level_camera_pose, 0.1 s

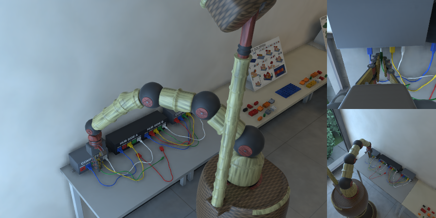R -312 1375 1283, 0 100 1, 76 0 65, 9. Base. Camera 1423, 2 61 79, 100 -3 0
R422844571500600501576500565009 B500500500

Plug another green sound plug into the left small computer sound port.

R422844571500600501576499565000
